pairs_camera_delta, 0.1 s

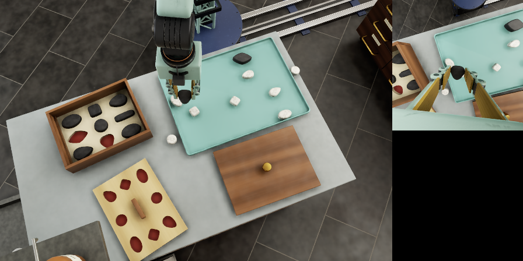R -39 -128 1073, 3 32 95, 100 4 -5, 47. Camera 1083, -2 -33 -94

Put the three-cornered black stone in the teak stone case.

position x=-52 y=+24 z=-9 rotation rx=-1.0 ry=-2.3 rz=-4.4 grip=-4
